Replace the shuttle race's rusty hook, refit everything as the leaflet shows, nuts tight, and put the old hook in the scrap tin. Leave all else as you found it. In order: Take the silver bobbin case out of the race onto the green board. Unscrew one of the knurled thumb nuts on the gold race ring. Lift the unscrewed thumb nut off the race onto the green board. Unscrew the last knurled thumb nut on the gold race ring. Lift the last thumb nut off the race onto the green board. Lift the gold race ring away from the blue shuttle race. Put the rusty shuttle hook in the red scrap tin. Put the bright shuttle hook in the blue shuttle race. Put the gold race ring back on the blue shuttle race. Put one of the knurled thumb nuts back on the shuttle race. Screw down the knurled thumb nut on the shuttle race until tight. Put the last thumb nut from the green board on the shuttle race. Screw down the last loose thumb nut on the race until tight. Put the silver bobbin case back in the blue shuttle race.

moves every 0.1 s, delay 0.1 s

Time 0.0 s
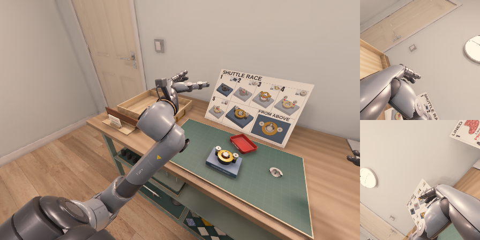C535 R610569301423483561563492577096t517487622i529606624m506607625r482607621e575626198 L510538366584485551552498414096t517513622i529394624m506393625r482393621e437619296

hold
R500498500 L500498500
R500494500e500494500 L500493500e500494500
R500487500e499487500 L500487500e499487499
R500481500e499481500 L500481499e499481499
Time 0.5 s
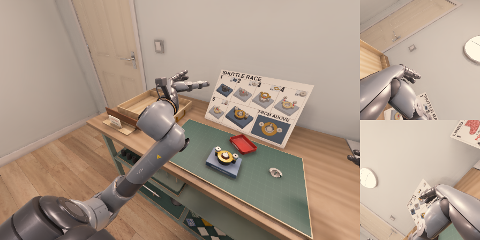C535 R610569301423483561563492577096t517487622i529606624m506607625r482607621e575627198 L510538366584484551552498414096t517513622i529394624m506393625r482393621e437620297

R500477499e501478500 L500477499e501478502
R500474500e503478500 L500473500e502477504
R500474500e502478500 L500474500e502477504
R500478500e500479500 L499478500e500479501
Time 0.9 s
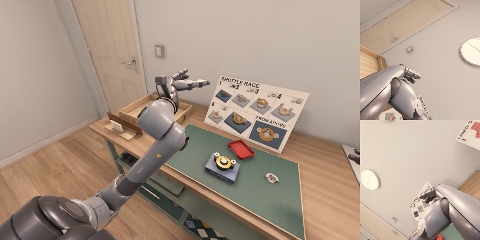C535 R610567301423483561563492577096t517487622i529606624m506607625r482607621e576625198 L510536365584484551552498414096t517513622i529394624m506393625r482393621e438618298

R500479500e500479500 L499479500e500480500
R499480500e499480500 L500481500e499480498
R500480500e499479500 L501481500e500480499
R500480500e499479500 L500480500e500479499
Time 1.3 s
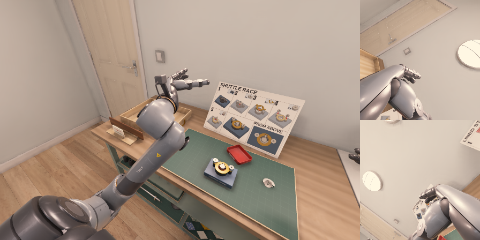C535 R610567301423483561563492577096t517487622i529606624m506607625r482607621e576626198 L510537366584484551552498414096t517513622i529394624m506393625r482393621e438618298

R500478500e500479500 L500478500e500479501
R500479500e500479500 L500479500e500479500
R500479500e500479500 L500479500e500479500
R500479500e500479500 L500479500e500479500
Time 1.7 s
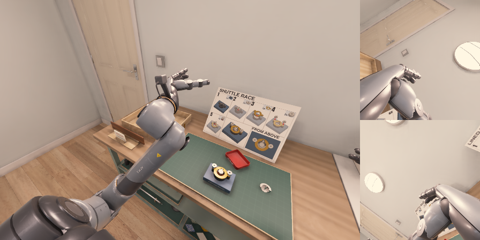C535 R610567301423483561563492577096t517487622i529606624m506607625r482607621e576626198 L510537366584485551552497414096t517513622i529394624m506393625r482393621e438618298

R500480500e499480500 L500480500e500480499
R500481500e499480499 L500481500e499480498
R500484500e497480499 L500484500e497481495
R500490499e497485499 L500490500e497486494
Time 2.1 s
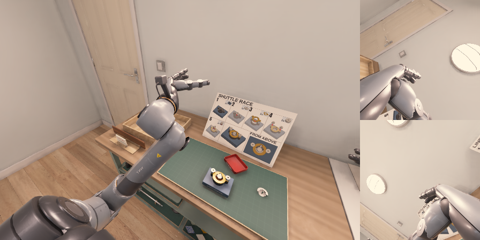C535 R610568301423484561563492577096t517487622i529606624m506607625r482607621e575626198 L510538366585485551551498414096t517513622i529394624m506393625r482393621e437619297

R499496499 L499496500
R500499500
L500499500
hold
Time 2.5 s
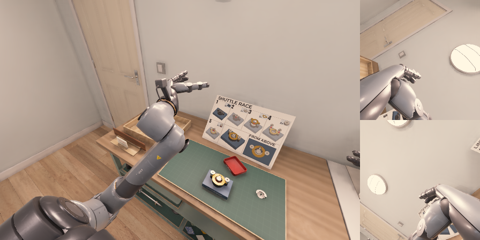C535 R610569301423483561563492577096t517487622i529606624m506607625r482607621e575626198 L510539366584485551552497414096t517513622i529394624m506393625r482393621e437619296

hold
B500500502
B500500513
B500500531
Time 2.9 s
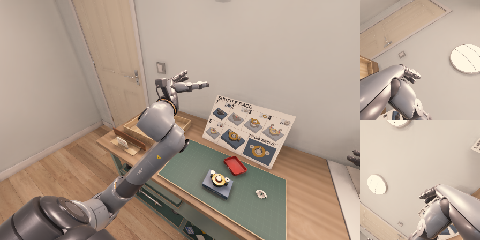C535 R610569301423483561563492577096t517487622i529606624m506607625r482607621e575626198 L510538366584485551552498414096t517513622i529394624m506393625r482393621e437619297

R499500501 B500500548
R497499502 L497500501 B500500554
B500500548
B500500532
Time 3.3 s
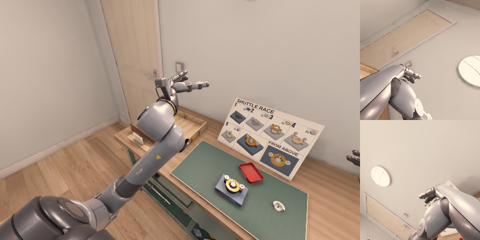C535 R610569301423484561563492577096t517487622i529606624m506607625r482607621e575626196 L509538366584484551551497414096t517513622i529394623m506393625r482393621e439619297

hold
R503501498 L503499498
L503500499
hold
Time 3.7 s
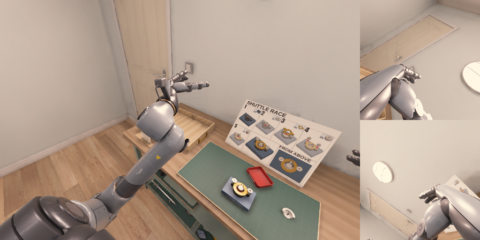C535 R610569301423483561563492577096t517487622i529606624m506607625r482607621e575626198 L510538365584485551552498414096t517513622i529394623m506393625r482393621e437619296

R499499500 L499500501
hold
hold
hold
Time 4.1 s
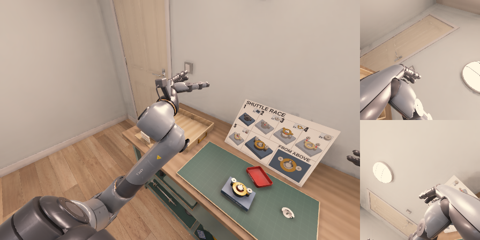C535 R610569301423483561563492577096t517487622i529606624m506607625r482607621e575626198 L510538366584484551552497414096t517513622i529394623m506393625r482393621e437619296

hold
Lm500509501r500504501
Lm500534493r502523500
Li500501500m500555472r505557482
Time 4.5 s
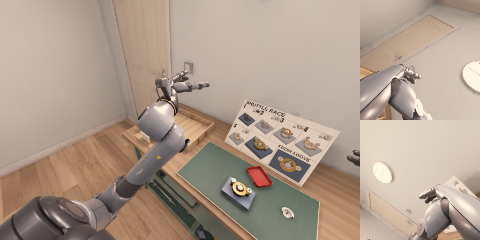C535 R610569301423483561563492577096t517487622i529606624m506607625r482607621e575626198 L510538366584484551552497414096t517513622i529394623m506406625r483400622e437619296

Lm500550457r504560457
Lm500528462r503540451
hold
Lr500502487
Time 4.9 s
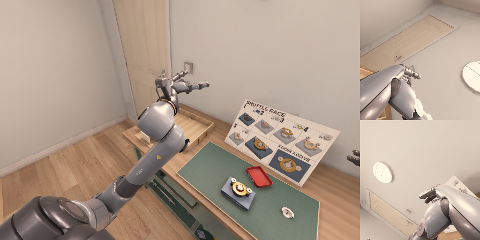C535 R610569301423483561563492577096t517487622i529606623m506607625r482607621e575626198 L510538366584485551552498414071t517513622i529395624m506456580r487460574e437619296

Lm500501495r500500494
L502502499500500502500t500496501i499509501m500500496r500499495
L507507495501499509500t500491502i499514502
L512511492502499515500t500489501i499516497
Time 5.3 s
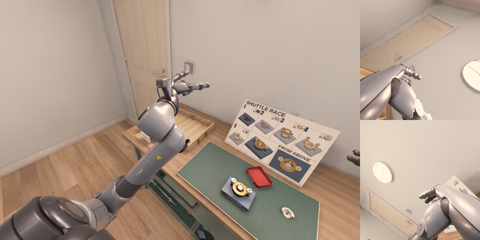C535 R610569301423483561563492577096t517487622i529606624m506607625r482607621e575626198 L511540365585489552552501415063t517509623i528403625m506456575r487460567e436619297

L515514491503500518500t500488500i499513492
L516515491503501519500t500489495i499512486e488489511
L516514490503501519500t500488488i499511487e489487513
L516514490503501519500t500488485i499510492e491487513
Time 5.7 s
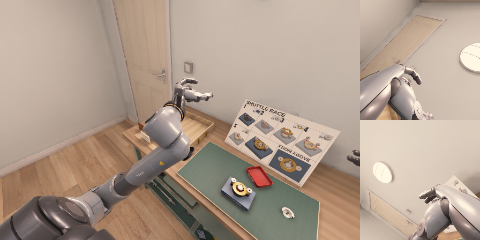C535 R610569301423483561563492577096t517487622i529606624m506607625r482607621e575626198 L518547361585510552549518415037t517493619i527422612m506456575r487460567e432614301

L517515491503502519500t500489488i500503497e494487513
L517515491503503519500t500490494i500504500e495487514
L517515491502504519500t500497501i499505499m500500499e497487515
L516514491502504519500t500502500i500501500e499486515
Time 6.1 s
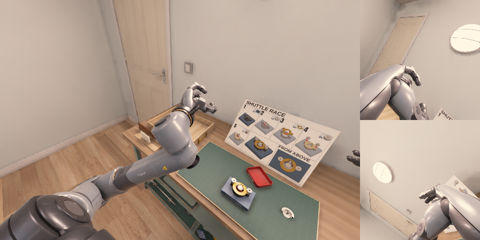C535 R610569301423483561563492577096t517487622i529606624m506607625r482607621e575626198 L526555356580534549537536414022t517481609i526429609m506456575r487460567e430609307

L516514490502505518500t500499499i500502499e500486515
L517516490502506518500t501489496i499509497m500500498r500500498
L517517491501506518500t500497499i500500501m500500501r500501500
L517517491501507518500m500500501r500500501
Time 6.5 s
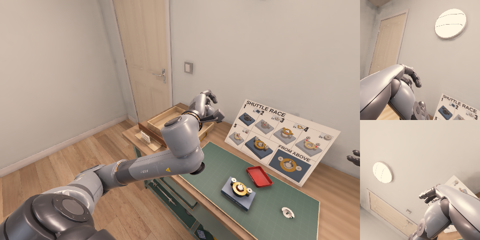C535 R610569301423483561563492577096t517487622i529606624m506607625r482607621e575626198 L532561353573551545521545413014t518476606i526434607m506456574r487460566e431603313

L517519491500508518500t500503501r500500501
L517520490500508518500t500501501i500498500
L517521490500508518500e507487513
L517522491500509517500
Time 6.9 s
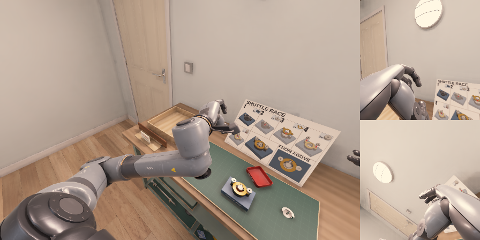C535 R610569301423483561563492577096t517487622i529606624m506607625r482607621e575626198 L539571348561570537499548412020t517479608i526429609m506456575r487460567e434598318

L517524491499509517500
L517526490499509516500
L517528490498510516500
L517531491497511516500e510493507
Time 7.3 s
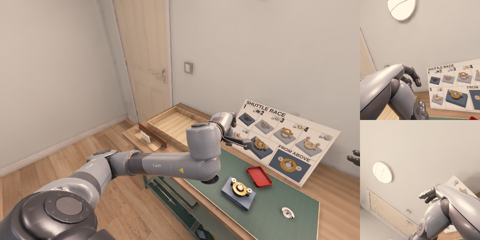C535 R610569301423483561563492577096t517487622i529606624m506607625r482607621e575626198 L546583344547584529475544414020t517479608i526429609m506456575r487460567e438596322

L517533491497511516500e510494507
L517536491497511515500e511497505
L517539490497511515500e512499503
L517539490496512514500e514500502
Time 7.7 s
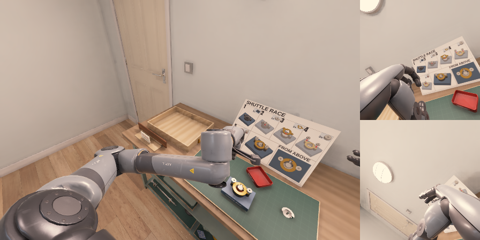C535 R610569301423483561563492577096t517487622i529606624m506607625r482607621e575626198 L554599340530594519452531418020t517479608i526429609m506456575r487460567e443594324

L517541490495512514500e515500502
L517542490495512514500e517501502
L516543490494512514500e518501502
L516542491494511513500e518502501
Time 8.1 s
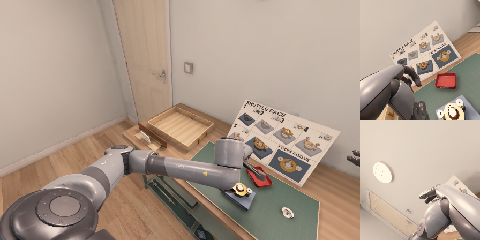C535 R610569301423483561563492577096t517487622i529606624m506607625r482607621e575626198 L561620335509599506432510428020t517479608i526429609m506456575r487460567e450594325

L514540492494510510500e516503499
L510536493495508507500e512504497
L505528497498504504500
L501519499
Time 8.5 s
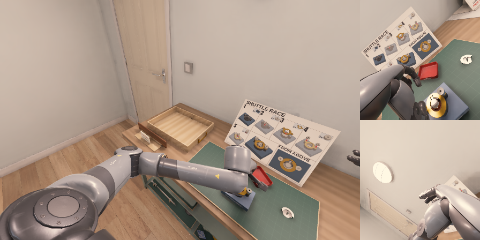C535 R610569301423483561563492577096t517487622i529606624m506607625r482607621e575626198 L565634333499600500425500434020t517479608i526429609m506456575r487460567e456596324

L499510499
L499503500
hold
hold
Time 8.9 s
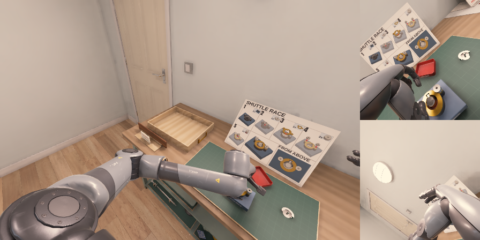C535 R610569301423483561563492577096t517487622i529606624m506607625r482607621e575626198 L564636332500600500425500434020t517479608i526429609m506456575r487460567e455597324

L500507499
L499515497
L499521496
L499521497
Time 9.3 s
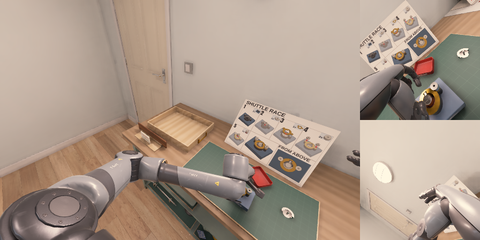C535 R610569301423483561563492577096t517487622i529606624m506607625r482607621e575626198 L564641332500600500425500434020t517479608i526429609m506456575r487460567e455599322

L499518498
L500512500
L500506500
L499504500499500500500
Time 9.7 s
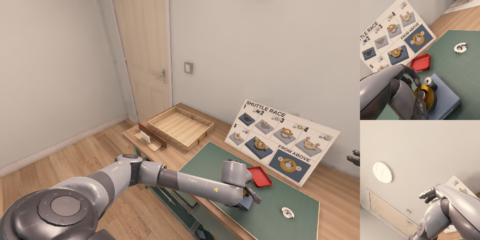C535 R610569301423483561563492577096t517487622i529606624m506607625r482607621e575626198 L565646331500600501425501434019t517478607i526429608m506456575r487460567e455601321

hold
Li500499501
hold
L500500499
L499498499
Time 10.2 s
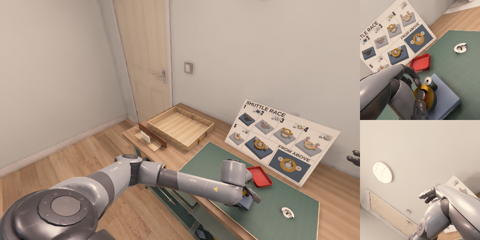C535 R610569301423483561563492577096t517487622i529606624m506607625r482607621e575626198 L564645331500600500425500434020t517478608i526429609m506456575r487460567e455601321

L500497499i500499501
hold
hold
Lt500497500i500503500
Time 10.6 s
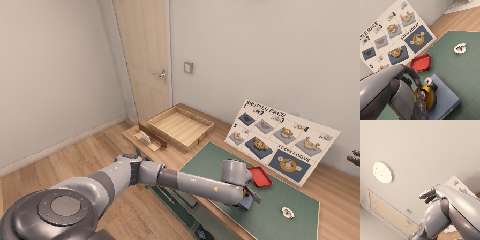C535 R610569301423483561563492577096t517487622i529606624m506607625r482607621e575626198 L564645331500600500425500434019t517478608i526429609m506456575r487460567e455601321

Lt500495500i500505500
Li500506500
Li500506500
Li500506500
Lt500499500i500506500
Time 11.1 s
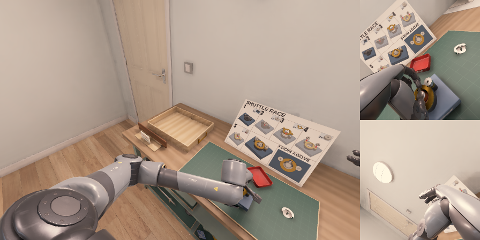C535 R610569301423483561563492577096t517487622i529606624m506607625r482607621e575626198 L564645331500600500425500434011t517474608i525436609m506456575r487460567e455601321

Lt500498500i500506500
Lt500497500i500506500
Lt500501499i500501499
Lt500498499i500502498m500500499r500500499
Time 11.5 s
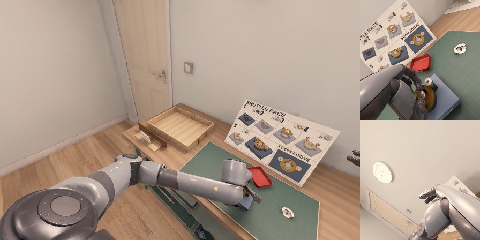C535 R610569301423483561563492577096t517487622i529606624m506607625r482607621e575626198 L564645331500600500425500434008t517473608i525441610m506456575r487460567e455601321

Lt501496498i500503497m500500497r500500497
hold
Lm500500497r500500497
Lt500499499i500504499m500500497r500500497
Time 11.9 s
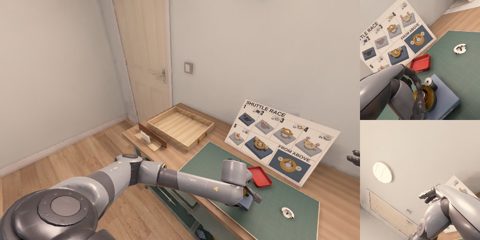C535 R610569301423483561563492577096t517487622i529606624m506607625r482607621e575626198 L564645331500600500425500434008t517472608i525440609m506456572r487460564e455601321

Lm500500497
L500500500r500499498
L500497500
L500493500
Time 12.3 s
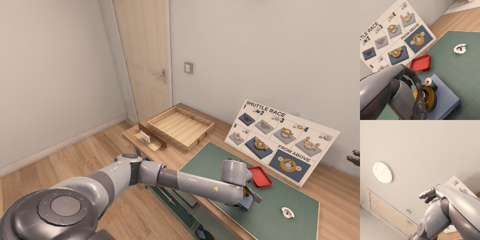C535 R610569301423483561563492577096t517487622i529606624m506607625r482607621e575626198 L564645331500600500425500434008t517472608i525440610m506456569r487459561e455601321

L500490500
L500490500e500494505
L500487500
L500485500
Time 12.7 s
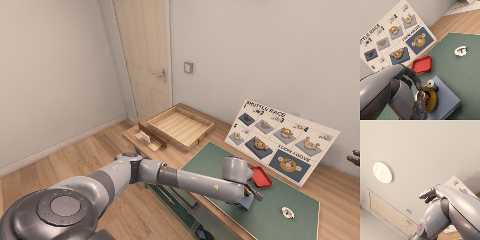C535 R610569301423483561563492577096t517487622i529606624m506607625r482607621e575626198 L564640331500600500425500434008t517472608i525440610m506456569r487459561e455599323

L500490500
hold
hold
hold
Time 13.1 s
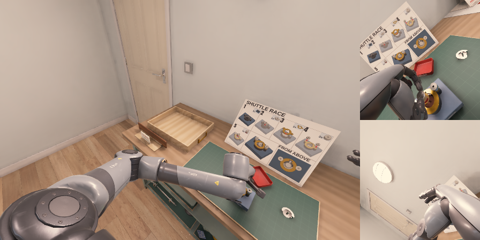C535 R610569301423483561563492577096t517487622i529606624m506607625r482607621e575626198 L564637331500600500425500434008t517472608i525440610m506456569r487459561e455598323

L497491500503500496500
L492483502506500492500
L480484506508500490500
L468489511508500491500
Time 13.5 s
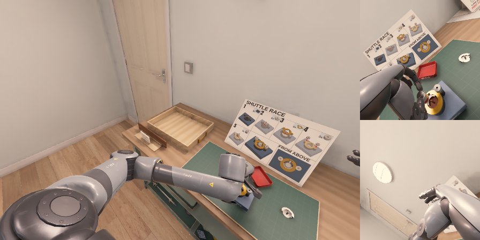C535 R610569301423483561563492577096t517487622i529606623m506607625r482607621e575626198 L559631333511599509426514435008t517472608i525440610m506456569r487459561e447598323

L459495515504500495500
L456501517499500499500e451484495
L460514517495500503500t501498499i500504498e462481497
L469526514492501507500m500500499e477486498
